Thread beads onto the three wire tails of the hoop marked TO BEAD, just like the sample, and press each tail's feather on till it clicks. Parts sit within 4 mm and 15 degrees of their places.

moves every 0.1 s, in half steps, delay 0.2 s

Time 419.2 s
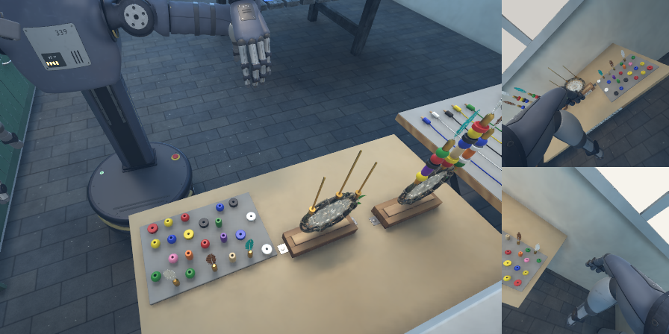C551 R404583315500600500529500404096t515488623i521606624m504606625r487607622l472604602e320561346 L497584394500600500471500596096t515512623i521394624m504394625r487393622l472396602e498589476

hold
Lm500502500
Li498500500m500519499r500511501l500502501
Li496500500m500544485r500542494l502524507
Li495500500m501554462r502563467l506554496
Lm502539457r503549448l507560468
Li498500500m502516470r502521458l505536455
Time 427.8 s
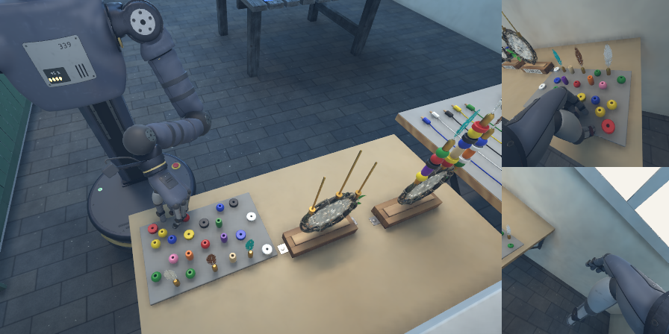C551 R371583292500600500541500409096t515488623i521606624m504606625r487607622l472604602e288569325 L449656330484594470412500548011t515472625i515436625m506456575r490460566l479461560e457652423

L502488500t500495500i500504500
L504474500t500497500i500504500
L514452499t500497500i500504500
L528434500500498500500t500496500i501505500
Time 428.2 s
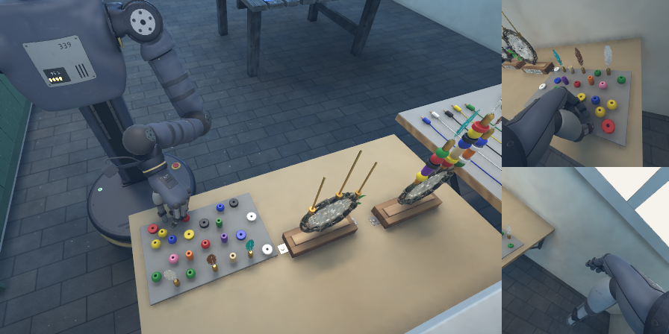C551 R371583292500600500541500409096t515488623i521606624m504606625r487607622l472604602e288569325 L449655330484594470412500548002t515466624i516441625m506456575r490460566l479461560e457652422

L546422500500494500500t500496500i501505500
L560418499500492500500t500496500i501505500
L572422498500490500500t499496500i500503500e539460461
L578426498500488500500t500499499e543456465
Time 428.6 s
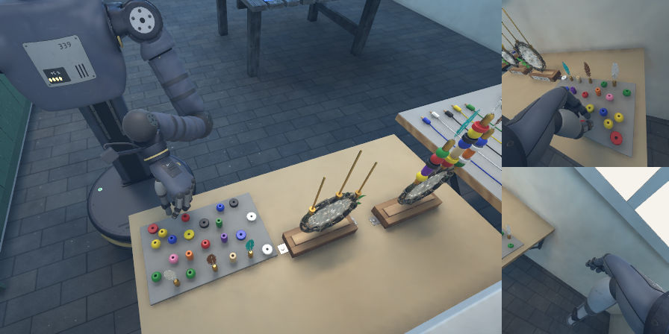C551 R371583292500600500541500409096t515488623i521606624m504606625r487607622l472604602e288569325 L455642330484594470411500546000t515462624i517446626m506456575r490460566l479461560e460648416

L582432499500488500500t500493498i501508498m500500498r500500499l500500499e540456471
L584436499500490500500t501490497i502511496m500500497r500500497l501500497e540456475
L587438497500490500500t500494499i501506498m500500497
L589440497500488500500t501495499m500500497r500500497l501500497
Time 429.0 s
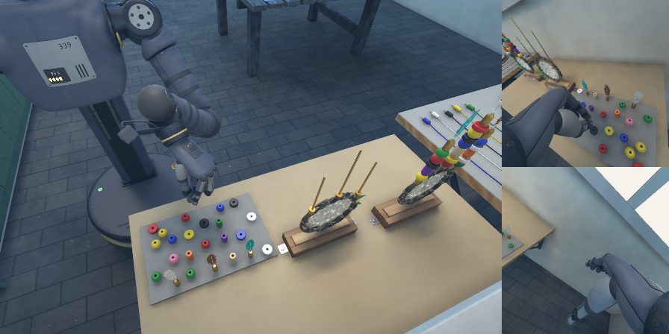C551 R371583292500600500541500409096t515488623i521606624m504606625r487607622l472604602e288569325 L472626329487594469408500539000t515460624i517449626m506456574r490460566l479461559e468639408

L591442497500488500500t501496498i501504498m500500497r500500497
L592444499500488498500m500500497r500499498l500499498
L591444497500488498500t500496498
L591442497498488500500i500504499
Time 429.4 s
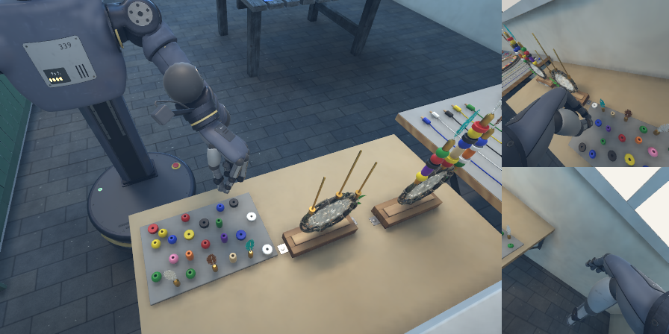C551 R371583292500600500541500409096t515488623i521606624m504606625r487607622l472604602e288569325 L491613329489594468405499531000t515460625i517449625m506456570r490460562l479461556e476630404

L589442495498488500500
L589442493500488498500
L589440491500490498500
L585440489500490498500
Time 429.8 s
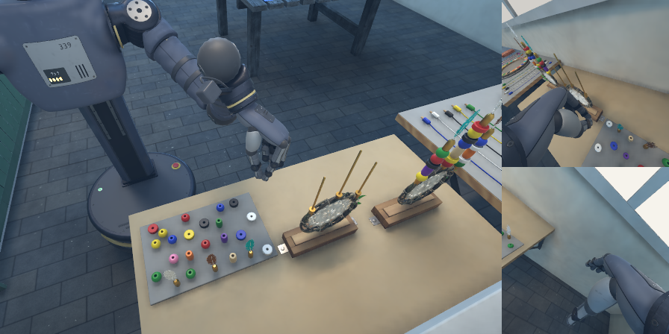C551 R371583292500600500541500409096t515488623i521606624m504606625r487607622l472604602e289569325 L510601328491594467403499523000t515460624i517448626m506456568r490459561l479460555e483618400

L571446488498492498500
L555456486498494500500
L535468487i501504499
L517480487t500497499
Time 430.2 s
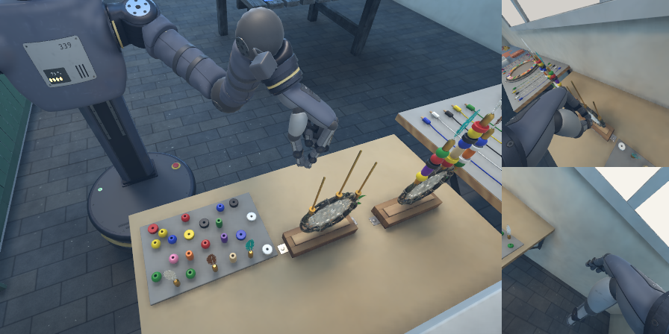C551 R371583292500600500541500409096t515488623i521606624m504606625r487607622l472604602e289569325 L528589326494594467401500517000t515460624i517448626m506456568r490459561l479460555e488603396

L507490493500500498500
L502494496
hold
hold
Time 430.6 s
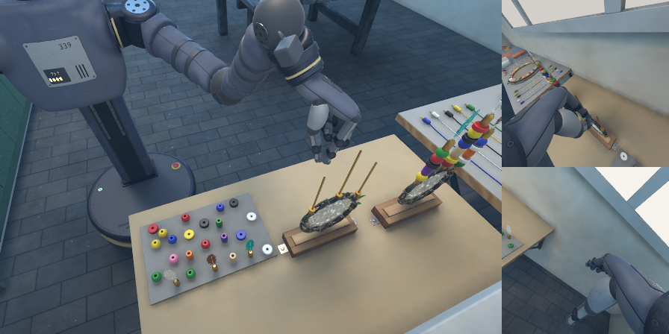C551 R371583292500600500541500409096t515488623i521606624m504606625r487607622l472604602e289569325 L533584323494594466401500515000t515460624i517449626m506456568r490459561l479460555e488597394

hold
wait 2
L480514498500502500500t500499499i500501499m500500501l500500501
L456528496500506500500t500507500i499492501m500500503r500500502l500500502
L430544494500508500500t500515500i498479502m500500505r500501504e489554511
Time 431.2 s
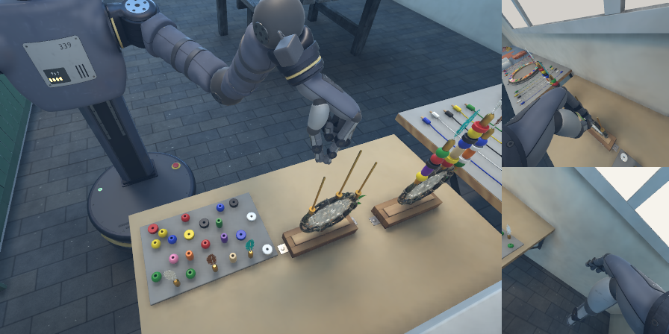C551 R371583292500600500541500409096t515488623i521606624m504606625r487607622l472604602e289569325 L533584323495594466401500515000t515460624i517449626m506456568r490459561l479460555e488597394

L416552495500510500500t500516500i498477501m500500505r500501505l500500502
L408560497500510500500t500511500i498482500r500500502l500500502
L406560494500510502500i500494498r500500501
L406560492500512502500i500499498l500500501
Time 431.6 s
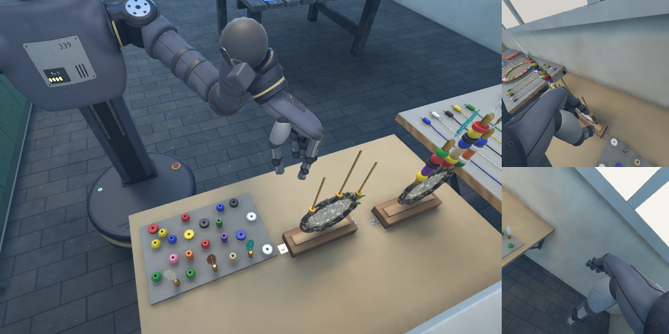C551 R371583292500600500541500409096t515488623i521606624m504606625r487607622l472604602e289569325 L518593322493594466402501521016t514476624i515432628m506457574r490460565l478460557e485607396

L408560495502512500500t501500500i500501499r500500501
L408560495502510500500l500501501
L406560494500510500500
L406562494500512500500t500499500
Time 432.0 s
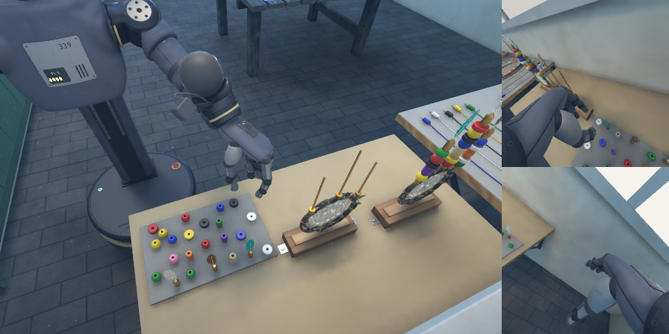C551 R371583292500600500541500409096t515488623i521606624m504606625r487607622l472604602e289569325 L500605321491594467404500528021t515478624i515429626m506456574r490460566l478460558e479621397

L408562495500512502500l501500501
L410562495502510502500e465542513
L410562495502510500500
L410564493500512500500
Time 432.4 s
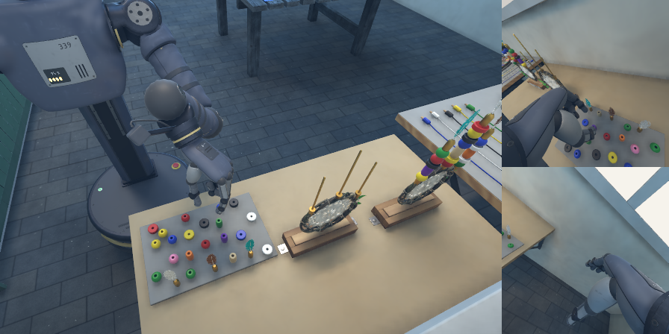C551 R371583292500600500541500409096t515488623i521606624m504606625r487607622l472604602e289569325 L477620320487594468407500536020t515477624i515429626m506456574r490460566l479461560e470632399

L410564493500512500500
L410566495500510500500e474528520
L416566495500510502500e488520521
L438558497500508502500e491518517
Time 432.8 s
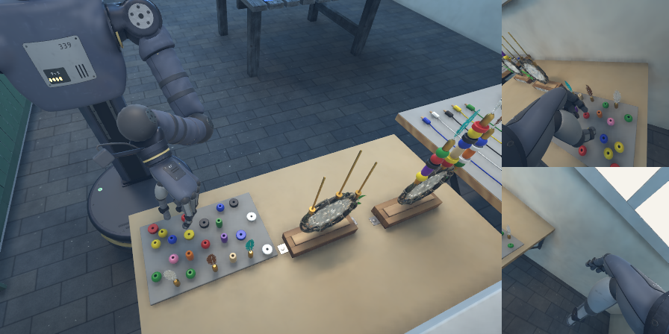C551 R371583292500600500541500409096t515488623i521606624m504606625r487607622l472604602e289569325 L458633318486594469410500544019t515477624i515429626m506456574r490460566l479461560e461640403

L460544499
L480524498500502500500
L492510499
hold
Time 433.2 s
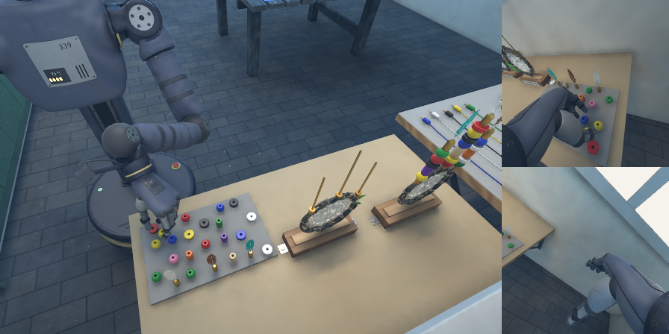C551 R371583292500600500541500409096t515488623i521606624m504606625r487607622l472604602e289569325 L446645318484594470412500548019t515477624i515429626m506456574r490460566l479461560e458644406

hold
hold
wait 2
L497514492
L493530485e504498502
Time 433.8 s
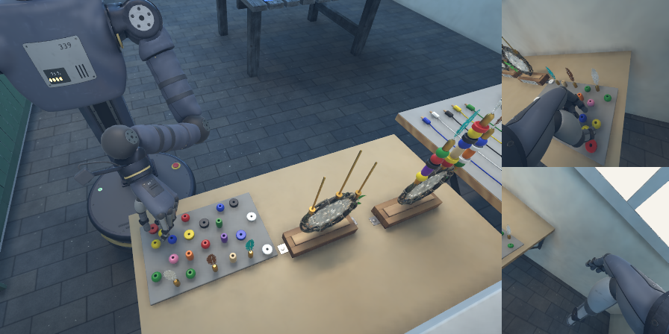C551 R371583292500600500541500409096t515488623i521606624m504606625r487607622l472604602e289569325 L445645318484594470412500548019t515477624i515429626m506456574r490460566l479461560e458645407

L493540487e505500508
L498540494e503506514
L498536500
L498526500
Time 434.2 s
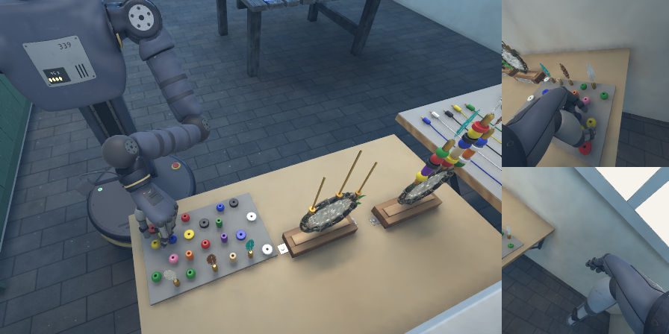C551 R371583292500600500541500409096t515488623i521606624m504606625r487607622l472604602e288569325 L444652315484594470412500548019t515477624i515429626m506456574r490460566l479461560e458645407

L500514500
hold
hold
L500502500t500497501i500504500
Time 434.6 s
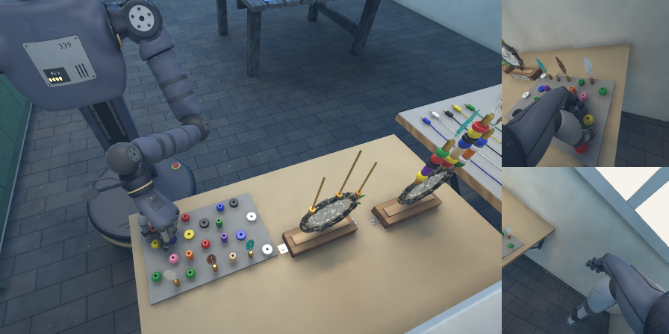C551 R371583292500600500541500409096t515488623i521606624m504606625r487607622l472604602e288569325 L444656315484594470412500548019t515477624i515429626m506456574r490460566l479461560e458646410

L500500500i500505500
Lt500496500i500506500
L500500500t500494500i500506500
Lt500493500i500506500
Li500507500
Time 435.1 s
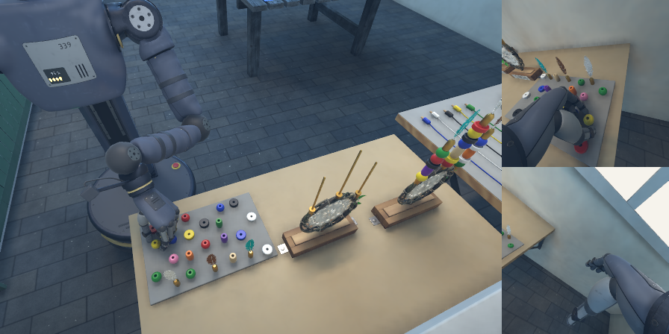C551 R371583292500600500541500409096t515488623i521606624m504606625r487607622l472604602e288569325 L444656315484594470412500548015t515475625i515434626m506456574r490460566l479461560e458646409

Lt499498499i500503499
L500498500t500494498i501506498m500500499r500500499l500500499
L502490500t500490497i501508497m500500497r500500497l500500497
L504474500t501493498i501505498
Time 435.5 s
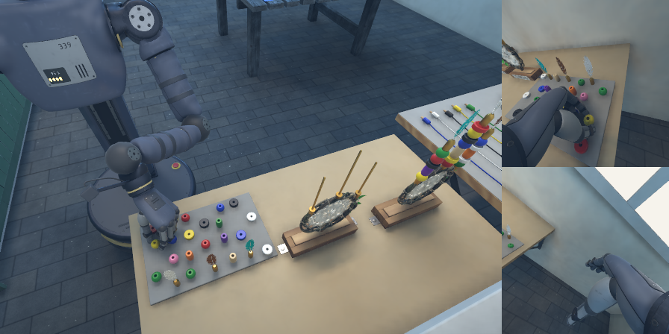C551 R371583292500600500541500409096t515488623i521606624m504606625r487607622l472604602e288569325 L444656315484594470412500548010t515473625i515438626m506456574r490460566l479461560e458646409

L514452503i501504499m500500497r500500497l500500497
L524438504m500500497r500500497
L520458504t500495499m500500497r500499498l500499498
L508484501
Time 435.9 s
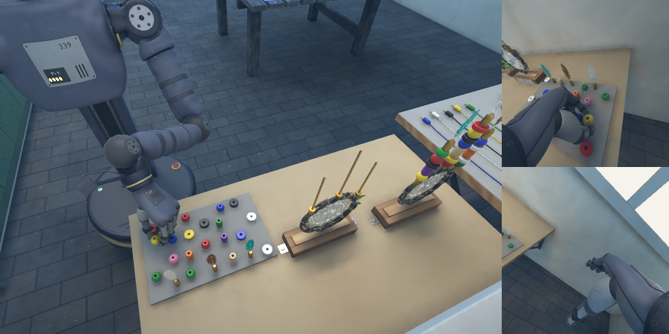C551 R371583292500600500541500409096t515488623i521606624m504606625r487607622l472604602e288569325 L446648316484594470412500548009t515471624i516438626m506456571r490460563l479461556e459645408

hold
hold
L530464504500494500500
L561430509500490500500e534468483
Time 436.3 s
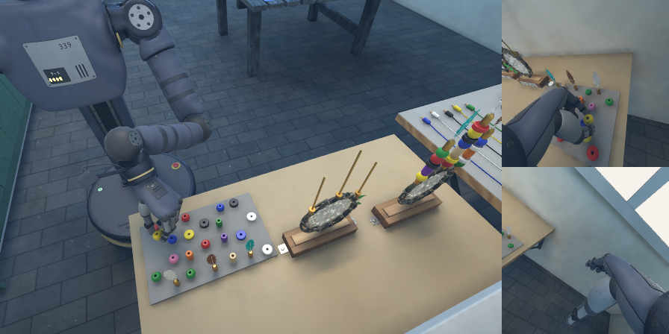C551 R371583292500600500541500409096t515488623i521606624m504606625r487607622l472604602e288569325 L448645316484594470412500548010t515472624i516438626m507456568r490459561l479460555e460643406

L579418512500488500500e544460481
L585428513500488500500
L587432513500490500500
L589434513500490500500
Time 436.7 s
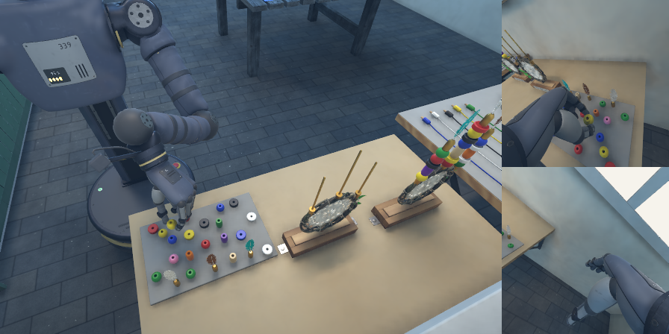C551 R371583292500600500541500409096t515488623i521606624m504606625r487607622l472604602e288569325 L461631318486594469409500542010t515472624i516438626m507456568r490459561l479460555e466638403

L593438514500488500500
L595440514500488500500
L595444514500488500500
L597444514500488498500e542454503
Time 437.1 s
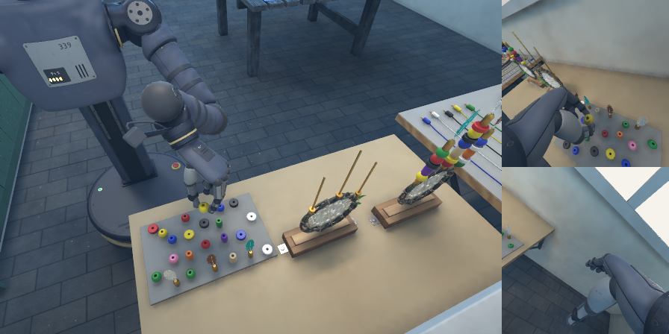C551 R371583292500600500541500409096t515488623i521606624m504606625r487607622l472604602e288569325 L480618320488594468406500534010t515472624i516438626m507456568r490459561l479460555e474630401

L595444514500488498500t502495499r499500499e542450503
L595442514500488500500
L595444512500490500500
L596442510500490498500
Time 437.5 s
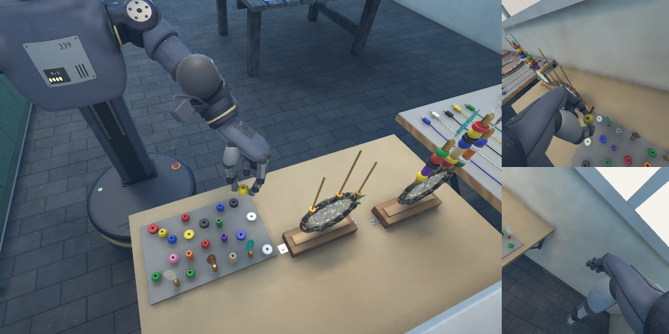C551 R371583292500600500541500409096t515488623i521606624m504606625r487607622l472604602e288569325 L499607323491594467404500527010t515472624i516438626m507456568r490459561l479460555e482620402

L594440506498488498500
L590440503498488500500t500494499i500506498
L576446498500492500500t500493499i500507498m500500499r500499499
L559454495500496498500t500492498i501508498m500500498r500499498l500500499
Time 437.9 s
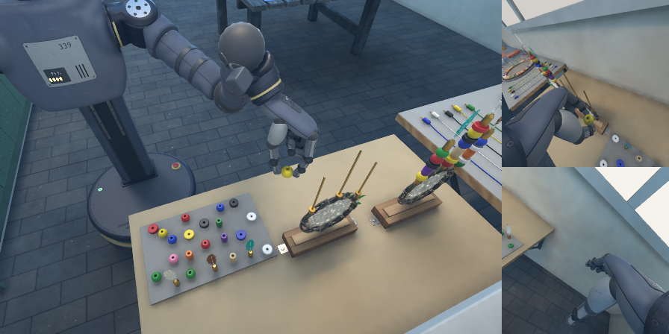C551 R371583292500600500541500409096t515488623i521606624m504606625r487607622l472604602e288569325 L521593325493594466402500518010t516472624i516438626m507456568r490459560l478460555e488608400

L537468493t500491498i501508498m500500497l500499498
L519480493t501490497i501509497m500500497r500499498
L506490495t501493498i501507498m500499498
L502496496t501495499i501505499m500499500
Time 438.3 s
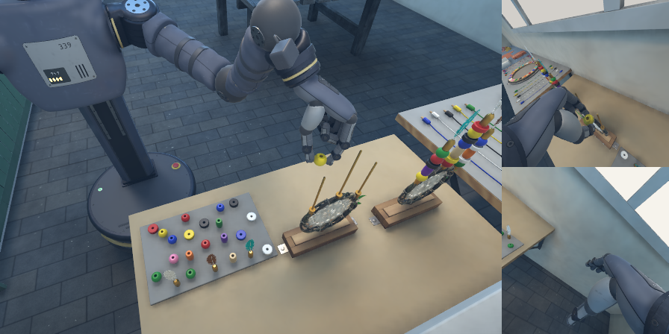C551 R371583292500600500541500409096t515488623i521606624m504606625r487607622l472604602e288569325 L532585324494594467401500516009t516471625i515439626m507456566r490458559l478459554e491597398

L500498498m500500502r500500501l501501501
Lr500501502
Lt500495499m500501502
hold
hold
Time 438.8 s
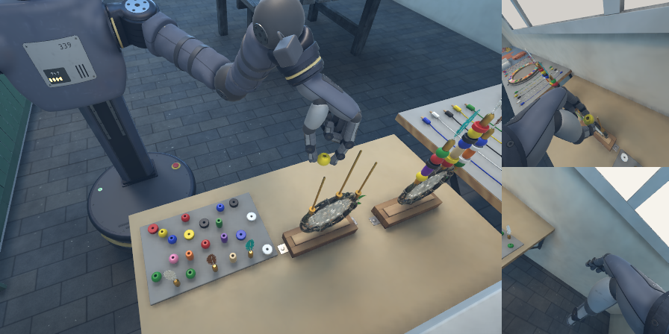C551 R371583292500600500541500409096t515488623i521606624m504606625r487607622l472604602e289569325 L533584323495594466401500516010t516472625i516438626m507456566r490458559l479460554e490595397

L501508484502498502500
L505516468502498504500
L504516472502500504500
L503512486
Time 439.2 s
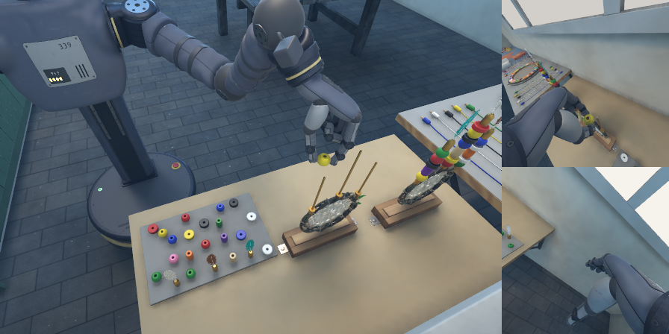C551 R371583293500600500541500409096t515488623i521606624m504606625r487607622l472604602e289569325 L533584322494594467401500515010t516472625i516438626m507456567r490459560l479460554e490595396

L504510496
L504510500
L502510502
L500508500
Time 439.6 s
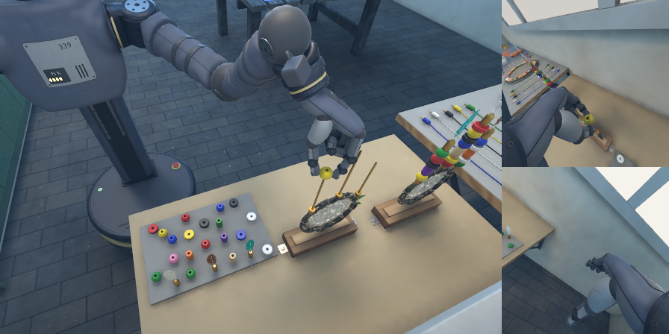C551 R371583292500600500541500409096t515488623i521606624m504606625r487607622l472604602e289569325 L534587318493594467401498515010t516472625i516438626m507456567r490459560l479460554e489594394

hold
hold
hold
L500522500
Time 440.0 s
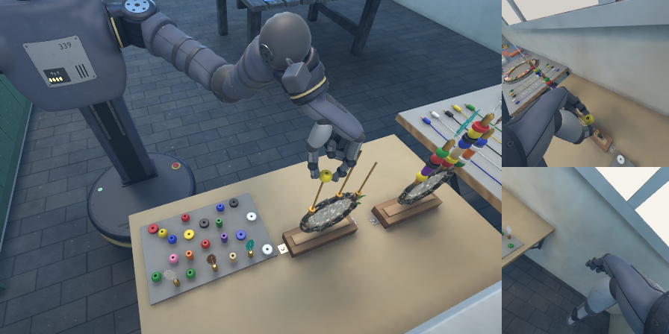C551 R371583292500600500541500409096t515488623i521606624m504606625r487607622l472604602e289569325 L534589318493594467401498515010t516472625i516438626m507456567r490459560l479460554e489595395

L500548500
L500566500
L500574502
L500580502e500550528
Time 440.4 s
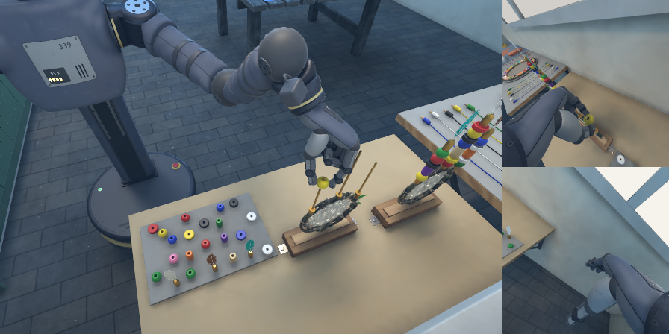C551 R371583292500600500541500409096t515488623i521606624m504606625r487607622l472604602e289569325 L534595318493594467401498515010t516472625i516438626m507456567r490459560l479460554e488599396

L500580500t500496499i500504499l500500501
L500556500t500499500i500501500l500500501
L500528500t500501500i500499500l500500499
L500508500t500502500i500498500l500500499
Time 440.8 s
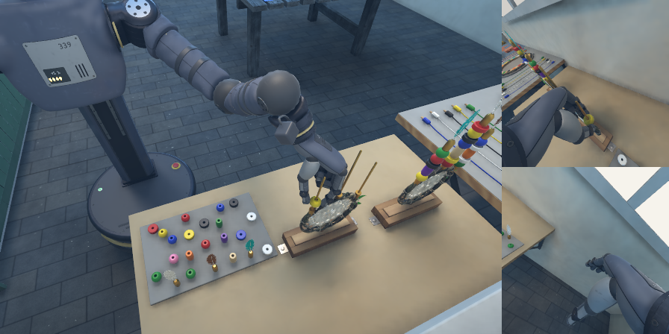C551 R371583292500600500541500409096t515488623i521606624m504606625r487607622l472604602e288569325 L534612318493594468401498515010t516472625i515438626m507456567r490459560l478460554e488609401

L498500502t500503500i500497500
L497490508t500504500i500496500
L495478518i500494500m500500502r500500502l501501502
L487470535t500501500m500499503l501501504
